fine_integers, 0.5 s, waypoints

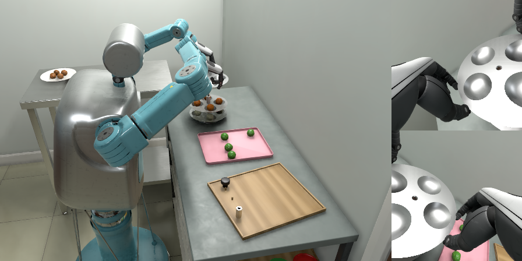R 479 200 199, 2 12 -99, 100 -1 2, 22, tips 13 22 124, 15 73 125, 6 43 72. L 482 377 200, 2 -12 -99, -100 3 -2, 22, tips 14 -22 124, 15 -73 125, 7 -44 72. Base. Camera 211 -1045 793, 13 83 -54, 99 -16 -2
47913,19992,19851,-21750,-21669,-1548,2152,1322,2178,12430,1476,7338,12475,591,4323,7229,48219,37663,19963,21363,-22003,1509,2162,1387,-2168,12388,1462,-7302,12501,655,-4358,7249,0,0,0

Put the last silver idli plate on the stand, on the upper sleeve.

47863,20167,18671,-21701,-21599,-1287,2090,1593,2247,12438,1513,7283,12471,584,4325,7220,48086,37545,18596,21165,-21961,1351,2042,1523,-2244,12388,1571,-7152,12486,649,-4354,7304,-1,3,0
